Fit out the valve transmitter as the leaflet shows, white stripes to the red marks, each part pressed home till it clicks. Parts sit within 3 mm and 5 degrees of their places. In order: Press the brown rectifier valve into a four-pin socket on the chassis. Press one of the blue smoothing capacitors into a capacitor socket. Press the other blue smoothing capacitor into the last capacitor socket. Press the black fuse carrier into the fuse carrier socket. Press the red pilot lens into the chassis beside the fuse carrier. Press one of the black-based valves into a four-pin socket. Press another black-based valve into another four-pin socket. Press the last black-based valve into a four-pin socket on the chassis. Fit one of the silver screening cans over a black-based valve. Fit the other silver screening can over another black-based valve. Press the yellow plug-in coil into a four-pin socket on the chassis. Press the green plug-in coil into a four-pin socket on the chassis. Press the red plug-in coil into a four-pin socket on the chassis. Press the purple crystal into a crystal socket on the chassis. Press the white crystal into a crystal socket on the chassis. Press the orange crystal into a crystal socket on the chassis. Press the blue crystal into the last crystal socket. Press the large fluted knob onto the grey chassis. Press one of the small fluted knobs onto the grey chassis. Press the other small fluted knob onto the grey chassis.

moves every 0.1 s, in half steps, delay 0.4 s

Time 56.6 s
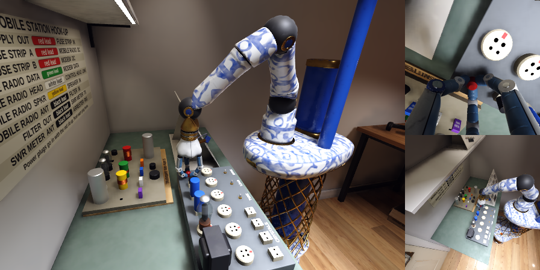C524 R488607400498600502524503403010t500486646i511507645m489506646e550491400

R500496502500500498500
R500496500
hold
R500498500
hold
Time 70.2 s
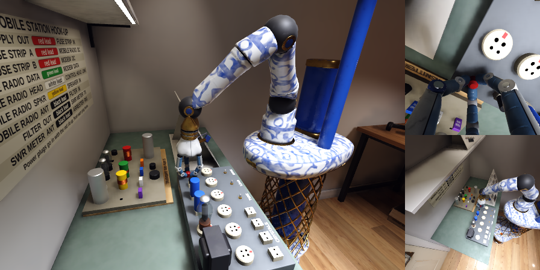C524 R488606401498600503524503403012t500486647i514507647m488507646e551491400

Ri504503500
Rt500496500i502502501m497502501
hold
hold
hold
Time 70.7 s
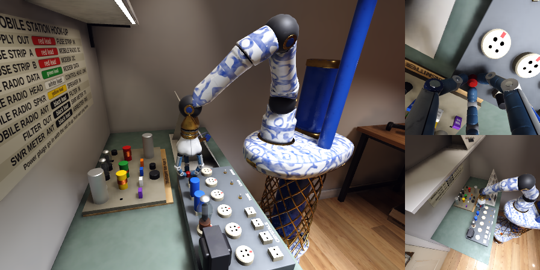C524 R488605400497600503524503403021t500481646i517509646m484509646e551490400

R500478500t500495500i505503499m495503500
R498454500t500491500i508505499m492505500e521482511
R496432502498500500500m492505500e526474515
R488418503i505503500
R473408507498500502500
R459408509498500504500
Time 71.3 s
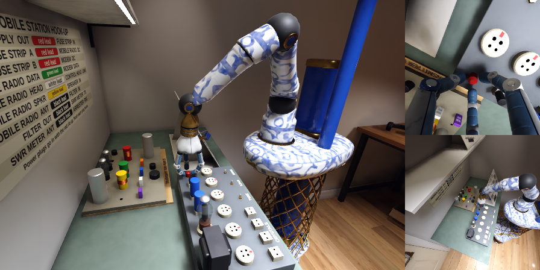C524 R488602400497600503524503403030t500476647i520511647m480511647e552489401

R440416513497500506500
R425428517497500508500e476502513
R413444522495500509500e461512507
R404458525495500511500e449520508
R400472526494500513500e440524511
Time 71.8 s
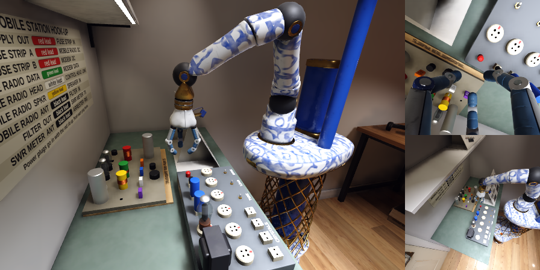C524 R481579402495600501524502403044t500470647i526515646m474515647e557482408

R398482526492500513500e436530513
R396490526492498513500
R394496528492498513500
R396504528492500513500
R396512528492500515500
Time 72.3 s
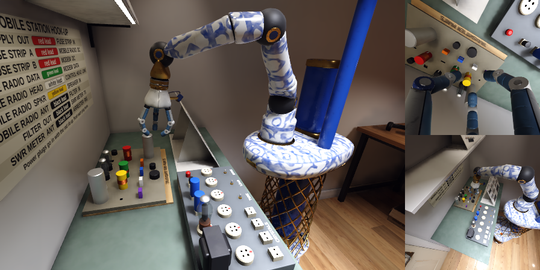C524 R453566409485599495524499403044t500470647i526515646m473515647e542487411

R396522526492500515500
R400532526492500515500
R409548523494500513500
R419562521495500511500
R438574515495500509500e455570523
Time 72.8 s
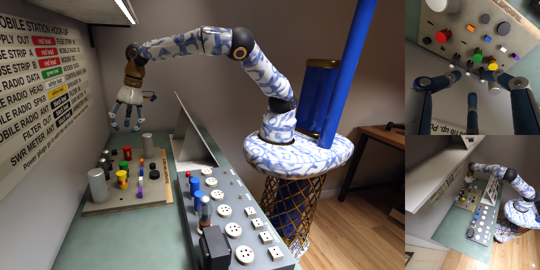C524 R428567415475596490525496403044t500470647i526515646m473515647e526497417

R458576511495500507500e471556511
R477566505
R490550503
R498528502
hold
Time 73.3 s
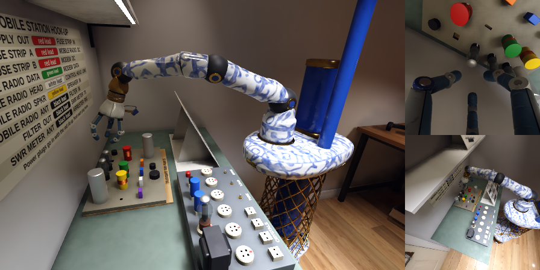C524 R407582420468594486525494403044t500470647i526515646m473515647e509516426

hold
hold
R500512498500500502500
R502526498
R502538500
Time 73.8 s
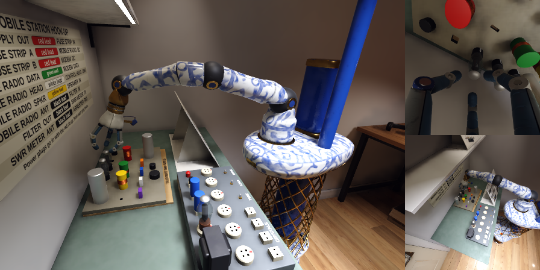C524 R405591420466593485525493404044t500470647i526515646m473515647e507522427

R500546500
R500550502
R500548502
R502532500
R502516500
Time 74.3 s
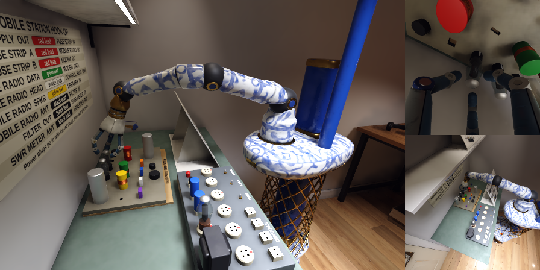C524 R405597420466593485526493404044t500470647i526515646m473515647e506523426

hold
hold
hold
Rt500505500i496498500m504498500
hold
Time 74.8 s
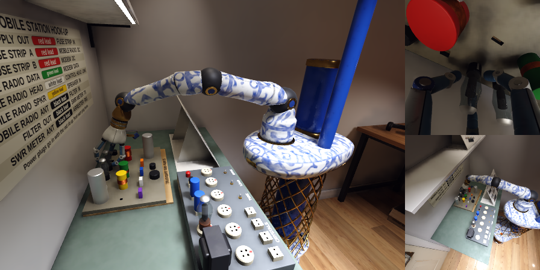C524 R405606420466593484526493404044t500470647i526515646m473515647e505528426

Rt500505500i496498500m504498500
Rt500505500i496498500m504497500
Rt500505500i496498500m504497500
R500500500t500505500i496498500m505497500
Rt500499500i496497500m501500500
Rt500505498i495496498m507496497
Rt500513494i485491492m517490491
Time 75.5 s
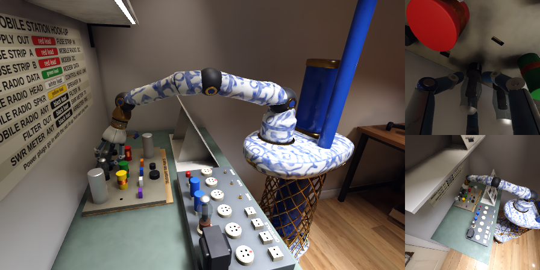C524 R405606420466593485526493404033t500476647i521513646m478513647e505528426

Rt500520491i478487487m524486486
R500488500t500516493i482490490m519489490
R500464500t500515493m517490491
R504438497
R513422493
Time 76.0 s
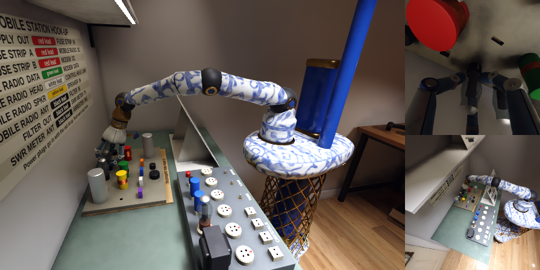C524 R405606420466593485526493404028t500478646i519511646m480511646e505528426

R528412485t500515493i482489489m518489490e533440478
R549412474500500498500t500516492i480488488m520489489
R569422466t500518491i478486486m522487487
R583436460502500496500t500520489i476485484m524486485
R592452455
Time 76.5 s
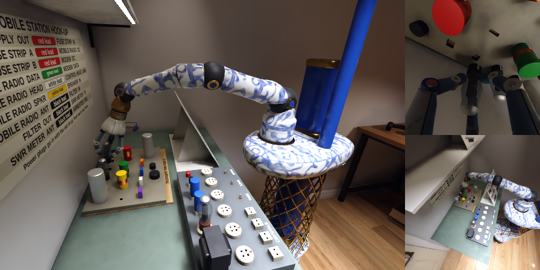C524 R406594419465593485526493404027t500479646i519511646m481511646e508521426

R598466451503500494500t500520490
R600478452m524486486e583444466
R601484450503500494500e582452470
R601488448503500494500e581456477
R601492448503500494500e581460483
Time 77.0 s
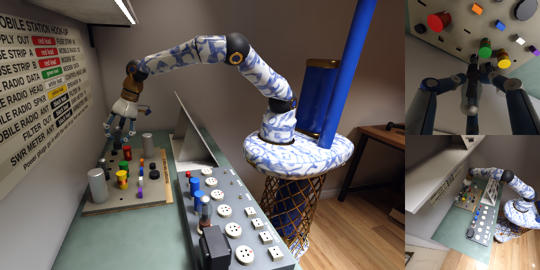C524 R428575409466593485525494404026t500480646i518511646m481510645e530495414

R599492445e578466487
R599492443501500494500e576470491
R598492439
R594492437503500494500
R592492434
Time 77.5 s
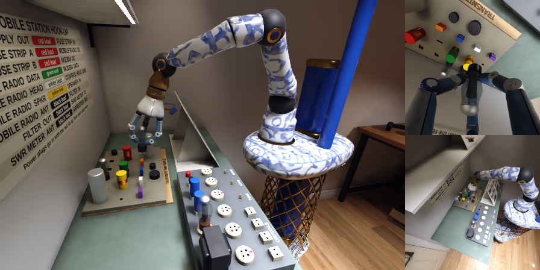C524 R455571396469594486525494403026t500480646i518511646m481510645e552483409

R591492432502500496500
R589490428500500496500e561496491
R585490426501500494500
R582492421
R578492419502500496500
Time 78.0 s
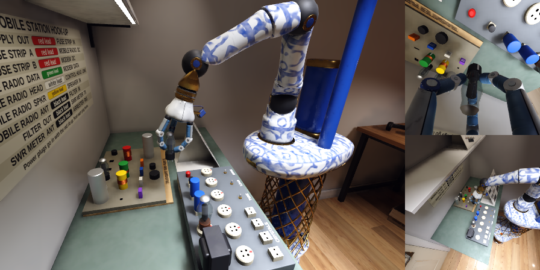C524 R478569381472595487525494403026t500480646i518511646m481510645e568478409

R576498418500500496500t500518492i479486487m521488489e541516477
R574508418500498496500t500519490i477485485m522487487e538522470
R570528422500498496500t500520490i476484484m523486486e532528466
R563550429500500496500t500515493i482488489m517490491e525534459
R549568445e517536458
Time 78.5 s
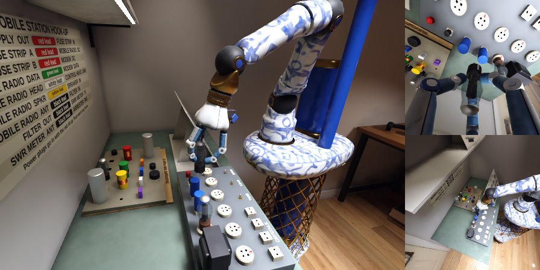C524 R501567361475596489524495403026t500480646i518511646m481510645e583478406

R532578466t500517492i480486487m520489490e508534463
R518574482t500519490i477485485m522487487e500528470
R507560493t500520490i476484484m523486487e495520477
R502538500e493512487
Re497506496
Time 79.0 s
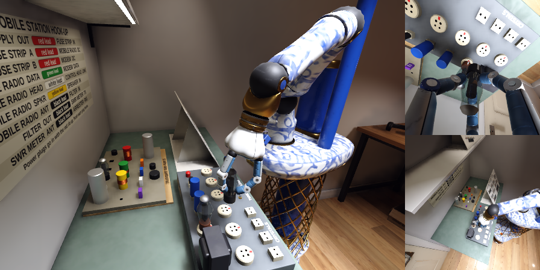C524 R519577342477597490524496403026t500479646i519511646m481510646e591486396

Rt500518491i479486486m520488489
Rt500514494i483488490m515491493
R500500500
R502504502
R505512505499502506500t500515493
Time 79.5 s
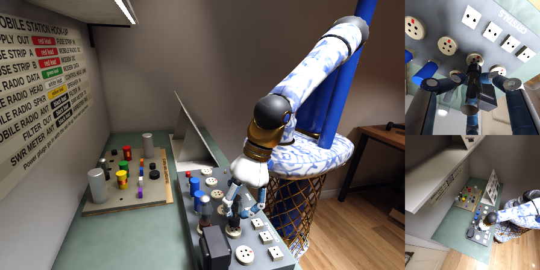C524 R522590339478597490524496403026t500479646i519511646m482510645e591491391

R505514505
R504506502500500504500
R500502502
hold
hold
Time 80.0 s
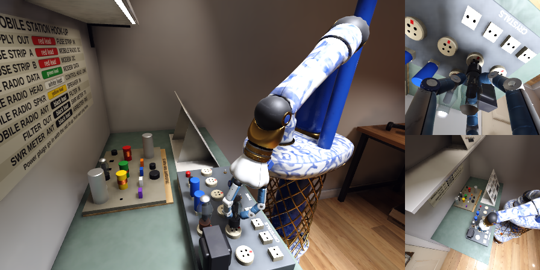C524 R522591339476597490524495403027t500479646i519511646m481510646e592491391

R500502500
R498504500500502502500
R498504500
R500502502
R500502502
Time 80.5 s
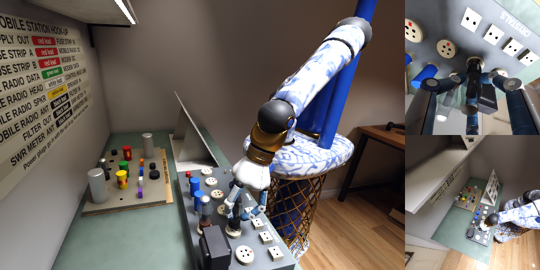C524 R523593340474596489524496403027t500479646i519511646m481510646e593492391

R500504500t500516493i482487489m517490492
R500512500
R500522500t500518491i479486487m519488489
R500530502t500520490i477485485m522487488
R500532500t500521490m523486487
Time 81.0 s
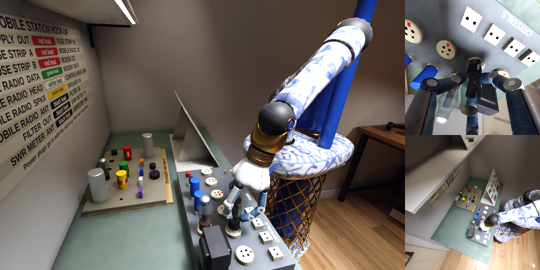C524 R522594340474596489523496403027t500479646i519511646m481511646e593492390

R500528500t500520490i477486486m525486485
R498518500502500500500
hold
hold
R498508500t500510496i489492495m514493494
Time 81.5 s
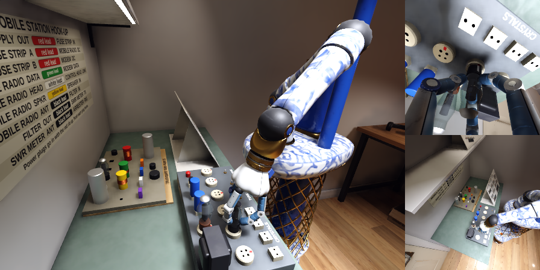C524 R523597340473596489523496403025t500480645i517511644m481510646e592493389

R498502500t500501500i499500500m501500500
Rt500499500i501500500m499500500
Rt500499500m499500500
Rt500498500i501500500m499500500
Rt500497500i501501500m498501500
Rt500493500i505503501m496503500
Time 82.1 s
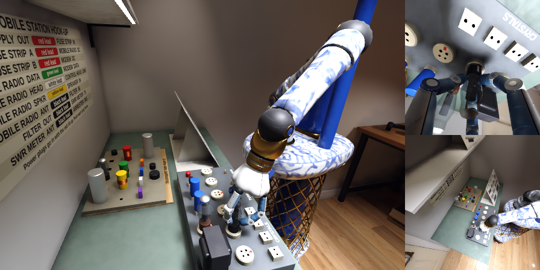C524 R523597340473596490523496403026t500480646i518512644m481511646e593494389

Ri507503502m496503500
Ri507503502
R500494500t500497500i504501501m497502500
R500476500t500498501i501500501
R500452500
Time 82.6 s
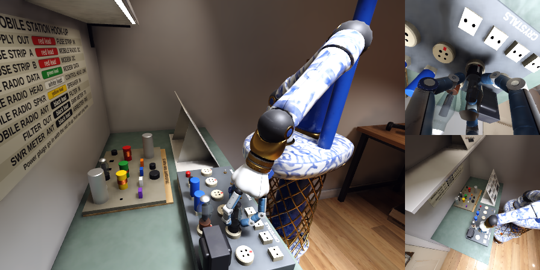C524 R522598340473596490523496403036t500474646i521514645m477513646e592494389

R500428500e513476524
R498414502e513472530
R478412512498500500500e496470532
R451422526498502500500
R424450543498504500500
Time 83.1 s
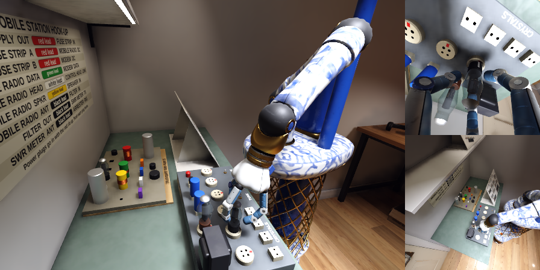C524 R523590340473596490523496403045t500470647i526515647m474515646e594490392

R409478554
R403496557498504502500
R403506557496504502500e440500499
R403512557496504502500e438506497
R402516559496504502500e434508498
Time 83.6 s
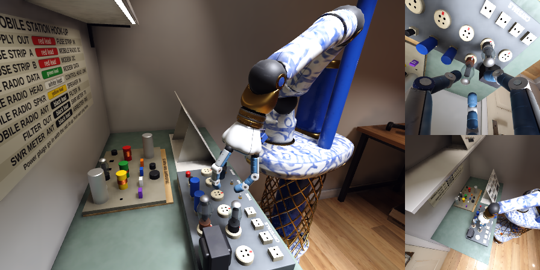C524 R513572345473596489522495403045t500470647i526515647m473515646e590484399

R402516559
R405514557496504502500
R402514559496504502500
R402516559496504502500e425524505
R403516557496504502500e425528507
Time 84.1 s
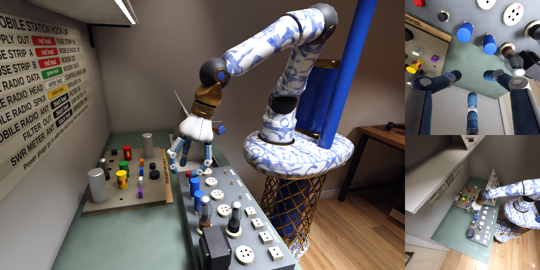C524 R484574362473595486519491402045t500470647i526515647m473515646e568485399

R405516555496504502500e424530513
R405516557496504502500e421534519
R403516557496504502500e421540523
R403516557496504503500e420544527
R405516555496502503500e422548531
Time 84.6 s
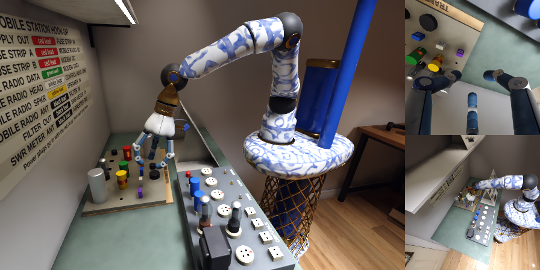C524 R457578377472595484515488402045t500470647i526515647m473515646e547491401

R403514555496502502500e421556539
R403516553494504501500e420564545
R409520550494504503500
R422520543
R444524532498502502500
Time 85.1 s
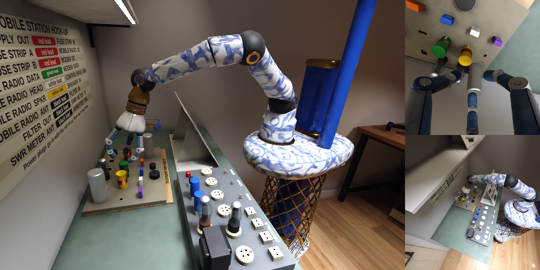C524 R433582391471594482513485402045t500470647i526515647m473515646e529501407

R463526520498502502500
R483516508
hold
hold
hold
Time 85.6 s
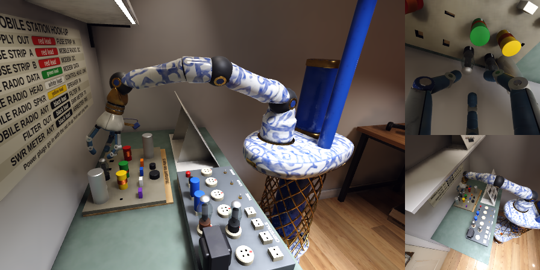C524 R411587403470593480510482402045t500470647i526515647m473515646e511519420

R498500498
R498508498
R500524498500498502500
R502540500
R500546500
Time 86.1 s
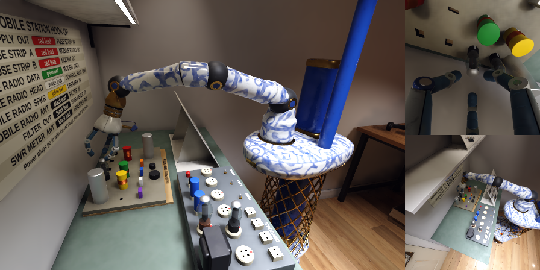C524 R409589404469593480510482402045t500470647i526515647m473515646e509522421

R500550500
R500552500
R502540500
R502524500
R500510500
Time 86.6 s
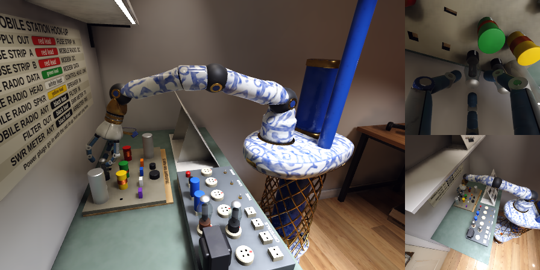C524 R409598404469593479511482402045t500470647i526515647m473515646e508525421

hold
hold
hold
Rt500506500i496497500m504498500
hold
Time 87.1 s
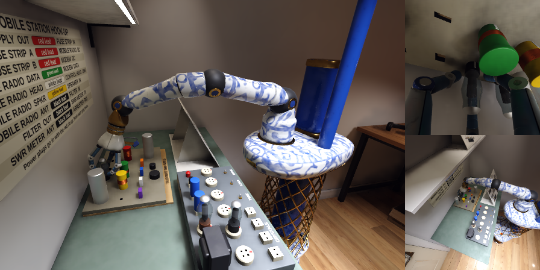C524 R409606404469593479511481402045t500470647i526515647m473515646e507528421

Ri495497500m504498500
Rt500506500i495497500m504498500
Rt500505500i495497500m504498500
Rt500506500i495497500m504498500
Rt500502499i498499499m501499499
Rt500509496i488493494m511493495
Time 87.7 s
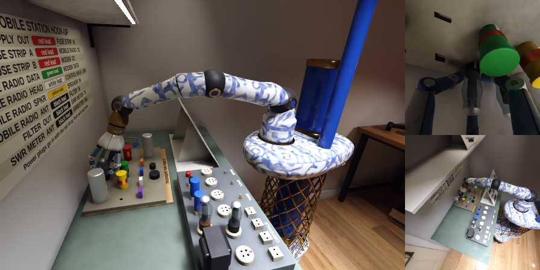C524 R409606404469593479511481402033t500476647i521512647m478513646e507528421

Rt500517491i479487487m521488488
Rt500522488i473484482m526485484
R500486500i474485483m524486485
R500464500m523486486
R506440497e513470491
